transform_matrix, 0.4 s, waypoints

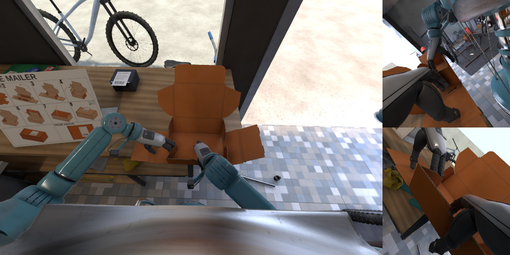R 334 -30 15, 4 1 -100, 96 28 4, 78, tips 15 0 125, 20 93 126, 3 94 124. L 361 130 30, -4 -14 -99, -2 99 -13, 56, tips 15 -11 124, 21 -82 125, 4 -82 125. Base. Head 1 57. Camera 122 1 593, 54 1 -84, 2 -100 0
right matrix: -0.277 0.960 0.039 0.334 0.961 0.277 0.012 -0.030 0.001 0.041 -0.999 0.015; gripper: 0.078; thumb: 0.015 0.000 0.125; index: 0.020 0.093 0.126; middle: 0.003 0.094 0.124
left matrix: -0.999 -0.023 -0.037 0.361 -0.018 0.991 -0.136 0.130 0.040 -0.135 -0.990 0.030; gripper: 0.056; thumb: 0.015 -0.011 0.124; index: 0.021 -0.082 0.125; middle: 0.004 -0.082 0.125
base: 0.000 0.000 0.000
head: 0.025 1.001

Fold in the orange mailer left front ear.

right matrix: -0.285 0.959 0.000 0.331 0.959 0.285 0.002 -0.031 0.002 0.000 -1.000 0.005; thumb: 0.015 0.001 0.125; index: 0.022 0.093 0.126; middle: 0.004 0.093 0.126
left matrix: -0.995 -0.037 -0.091 0.338 -0.025 0.990 -0.136 0.089 0.096 -0.133 -0.986 0.028; middle: 0.004 -0.083 0.126
